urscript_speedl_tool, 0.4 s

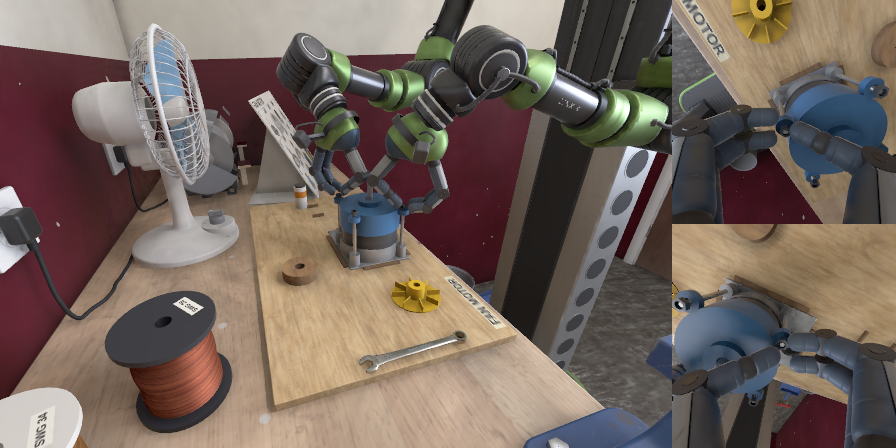R 1 211 554, 3 100 -3, -71 5 71, 7, tips 0 -12 127, 12 12 129, -12 12 129. L 107 213 484, -10 100 2, -97 -10 24, 10, tips 0 14 128, 12 -13 130, -12 -13 130. Base. Camera 322, -2 44 90, 100 3 0

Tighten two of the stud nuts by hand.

speedl(in_tool([-0.001, 0.001, 0.000, 0.00, 0.00, 0.00]), a=5) # right
rq_move(255) # right
set_thumb([0.000, 0.025, -0.015]) # right
set_index([0.000, -0.021, -0.008]) # right
set_middle([0.000, -0.023, -0.009]) # right
speedl(in_tool([0.000, 0.000, -0.001, 0.00, -0.01, 0.03]), a=5) # left
rq_move(255) # left
set_thumb([0.000, -0.015, -0.008]) # left
set_index([0.000, 0.011, -0.006]) # left
set_middle([0.000, 0.011, -0.005]) # left
set_base([0.000, 0.000, 0.000])
